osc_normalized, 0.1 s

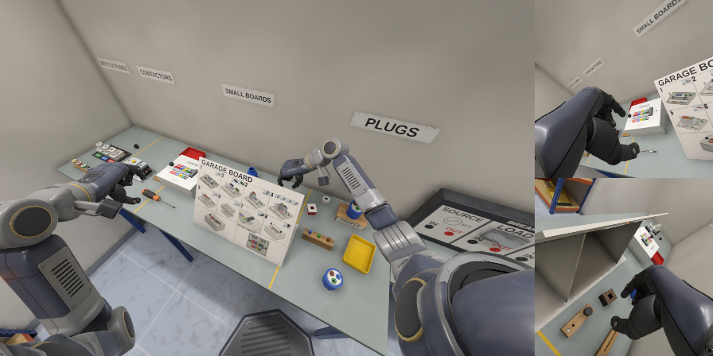R 558 -162 170, 11 5 -99, 28 96 8, 20, tips 14 22 125, 15 71 125, 7 43 74, -10 40 66, -22 39 60. L 467 283 347, 38 -6 -92, -91 14 -39, 32, tips 15 -15 124, 15 -78 126, 7 -44 74, -10 -40 66, -22 -39 59. Base. Camera 112 -12 725, 66 -10 -74, -15 -99 0

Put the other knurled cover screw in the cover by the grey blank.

[0.001, 0.032, -0.106, -0.014, 0.036, 0.091, 0.58, 0.000, 0.000, 0.000, 0.000, 0.000, 0.000, 0.000, 0.000, 0.000, 0.000, 0.000, 0.000, 0.000, 0.000, 0.000, 0.000, 0.000, 0.000, 0.000, 0.000, 0.000, 0.35, 0.000, 0.000, 0.000, 0.000, 0.000, 0.000, 0.000, 0.000, 0.000, 0.000, 0.000, 0.000, 0.000, 0.000, 0.000, 0.000, 0.000, 0.000]
